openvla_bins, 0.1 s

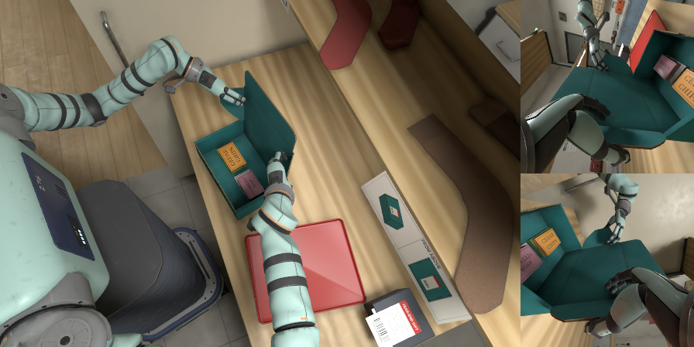R 64 0 781, 41 -3 91, -26 -96 9, 60, tips 13 3 105, 18 75 105, 4 76 105. L -77 -213 869, 53 14 84, -70 -49 52, 61, tips 12 -2 104, 18 -75 105, 4 -75 105. Base. Camera 912, 2 -40 -92

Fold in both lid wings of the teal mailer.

125 127 127 132 124 126 164 127 132 128 128 126 128 128 128 128 127 130 126 121 132 130 164 129 121 128 128 132 128 128 129 128 128 128 128
